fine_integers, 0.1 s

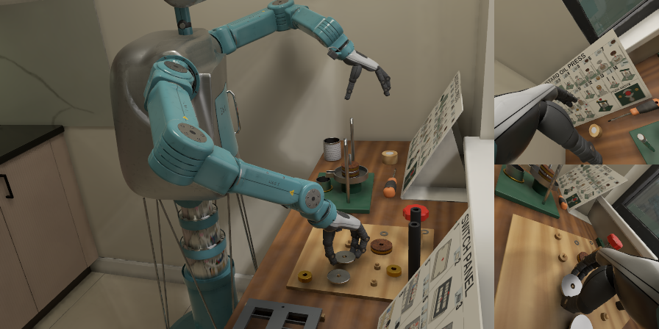R 425 -345 30, 0 0 -100, 86 51 0, 43, tips 15 18 124, 24 76 125, 6 76 125. L 543 166 262, 0 0 -100, -100 -8 0, 96, tips 15 12 123, 24 -105 124, 6 -106 125. Base. Camera 380 -1303 680, -14 91 -39, 99 10 -12
42474,-34495,2993,-15471,-27294,3,4320,1535,1794,12438,2374,7599,12535,633,7630,12498,54320,16552,26216,23066,-21318,31,9600,1519,1204,12308,2392,-10539,12435,603,-10620,12529,0,0,0

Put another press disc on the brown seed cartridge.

42494,-34355,4993,-15473,-27305,1,2803,1607,2993,12254,2301,6921,12448,635,6937,12346,54304,16558,26233,23066,-21320,35,9600,1520,1201,12309,2391,-10537,12436,602,-10620,12529,-21,-16,1
